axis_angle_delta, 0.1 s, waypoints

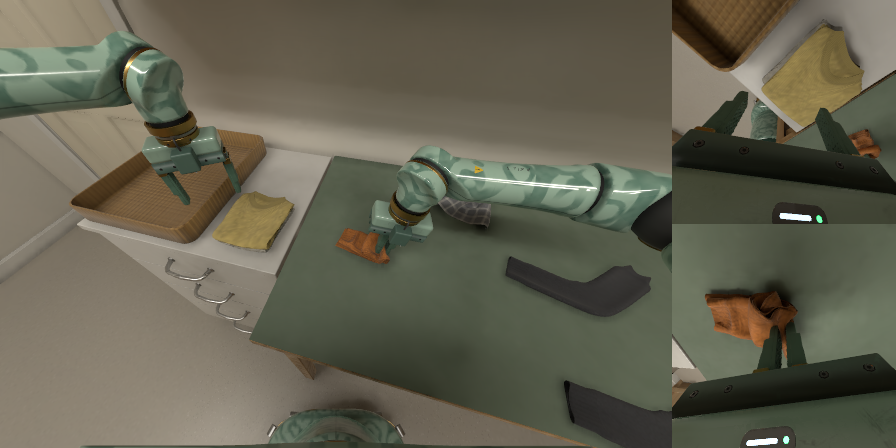R 479 -107 826, 1 17 -98, -12 -98 -17, 8. L 542 258 940, -1 -1 -100, 35 -94 1, 90. Base. Head 0 50. Camera 194 0 1253, 64 0 -77, 0 -100 0

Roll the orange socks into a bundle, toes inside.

right position: 0.5 0.9 1.0; rotation: -0.95 0.15 -0.27 8.7; gripper: 0.8
left position: 0.1 -0.1 0.0; rotation: 0.72 0.13 -0.68 0.1
base: 0.0 0.0 0.0
head: 0.3 -0.2
